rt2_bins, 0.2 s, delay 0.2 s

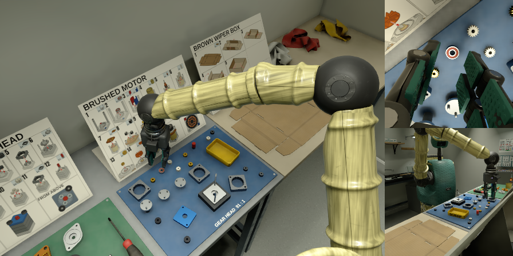R 704 4 79, 0 0 -100, -57 -82 0, 33. Camera 113 147 890, 61 -28 -74, -40 -92 1

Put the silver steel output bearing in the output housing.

0 128 127 124 128 128 128 181
